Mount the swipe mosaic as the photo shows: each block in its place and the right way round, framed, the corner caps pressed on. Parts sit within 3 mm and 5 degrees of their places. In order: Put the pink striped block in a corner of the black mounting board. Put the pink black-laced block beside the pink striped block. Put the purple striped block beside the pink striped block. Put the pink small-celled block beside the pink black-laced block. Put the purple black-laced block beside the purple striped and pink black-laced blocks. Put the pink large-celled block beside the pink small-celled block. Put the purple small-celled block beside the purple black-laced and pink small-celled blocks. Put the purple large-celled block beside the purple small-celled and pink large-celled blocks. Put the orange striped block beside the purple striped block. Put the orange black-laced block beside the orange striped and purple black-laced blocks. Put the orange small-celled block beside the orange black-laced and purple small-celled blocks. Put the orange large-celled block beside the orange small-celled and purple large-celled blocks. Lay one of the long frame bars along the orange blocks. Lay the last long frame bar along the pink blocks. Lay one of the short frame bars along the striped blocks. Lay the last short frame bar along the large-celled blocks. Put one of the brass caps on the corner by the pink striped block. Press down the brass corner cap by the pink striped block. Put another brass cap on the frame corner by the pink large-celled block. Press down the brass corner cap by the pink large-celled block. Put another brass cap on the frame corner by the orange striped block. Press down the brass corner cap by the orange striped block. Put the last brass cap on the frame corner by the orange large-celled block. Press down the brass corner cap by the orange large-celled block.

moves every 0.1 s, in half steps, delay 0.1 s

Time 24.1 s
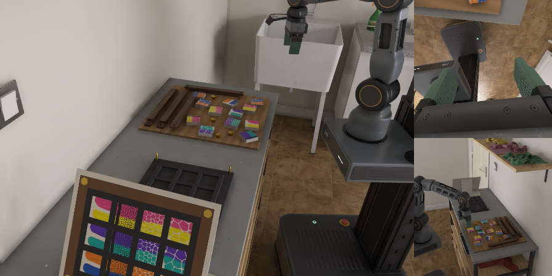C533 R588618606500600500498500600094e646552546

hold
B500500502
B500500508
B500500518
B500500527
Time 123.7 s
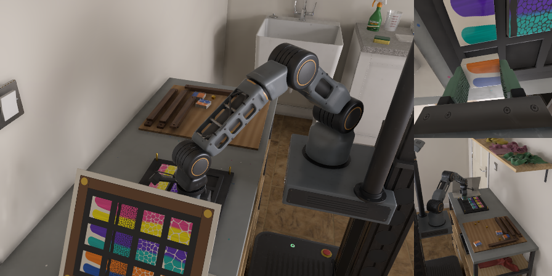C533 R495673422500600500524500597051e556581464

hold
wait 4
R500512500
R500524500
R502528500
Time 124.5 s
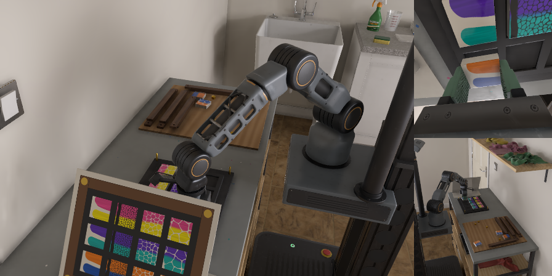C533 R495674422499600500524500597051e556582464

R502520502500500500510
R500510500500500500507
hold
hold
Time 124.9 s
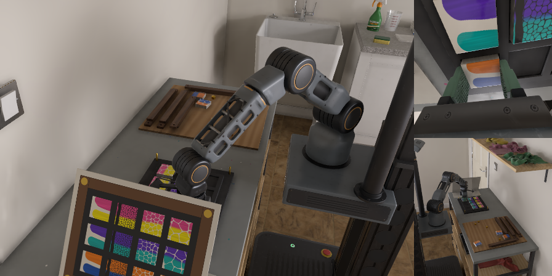C533 R495678422500600500524500597051e554584463

hold
R500500502
hold
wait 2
R500484500
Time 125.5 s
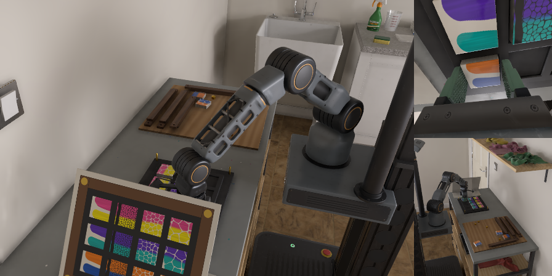C533 R495678422500600500524500597058e554584463

R501470504500500500504
R501464526498502502500
R501466557500504500500
R501470583500510500500
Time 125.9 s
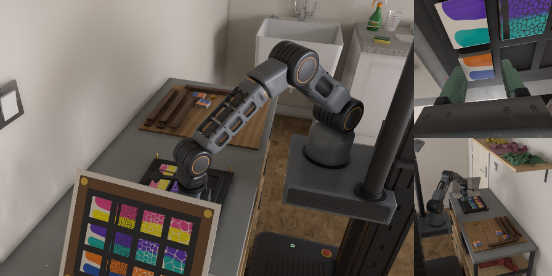C533 R496672426499600499525501597058e556580466

R502478597500516500500
R501484603500520500500
R500486607500526500500
R502488607500528500500
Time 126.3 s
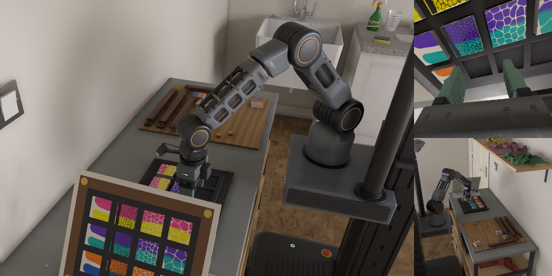C533 R496667447499600499537501593062e559572476

R502490607500528500500
R502492607502528498500
R502492607502528498500
R500494607502528500500
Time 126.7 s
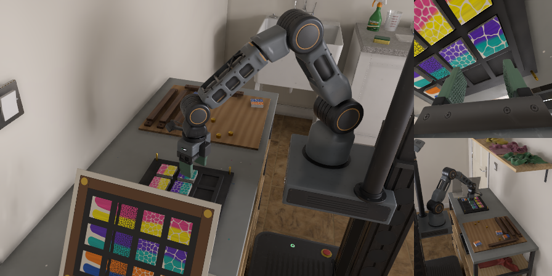C533 R496665470499600500556501583062e562566487

R500496607500528500500
R501496605500528500500
R502496607502528500500
R502498607502528500500
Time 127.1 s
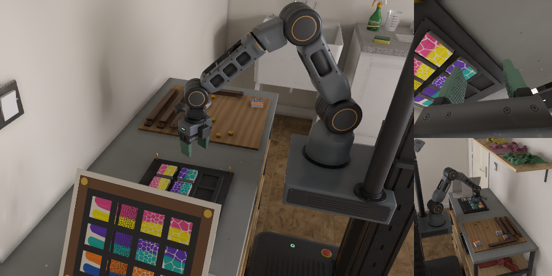C533 R496664494499600499572501569062e564564497

R500498607500530500500
R500498607500528500500
R501500605502528498500
R501500605502528498500
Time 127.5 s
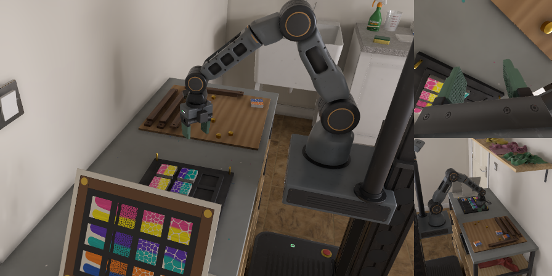C533 R496664517499600499586501552062e564564506

R500500607500528500500
R502500609500528500500
R502502607502528500500
R500502607502528500500
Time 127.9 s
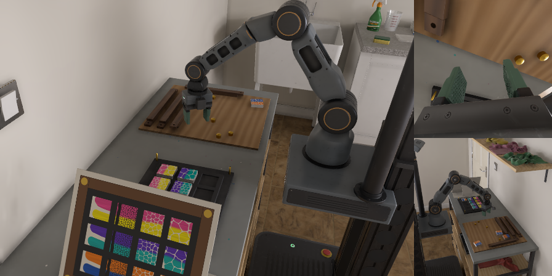C533 R496664541499600500595501532062e563566515

R500502607502528500500
R500504607500528500500
R502504607500528500500
R502506607502528500500
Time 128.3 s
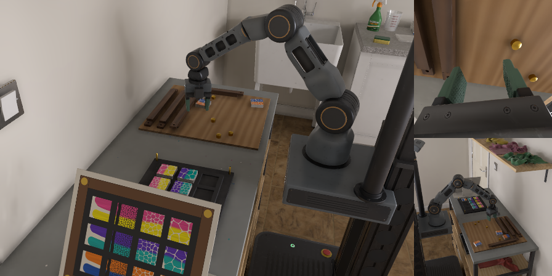C533 R497665564499600500599501511062e560572526

R500506607502528500500
R501506605500528500500
R502508607500528500500
R502510607502526500500
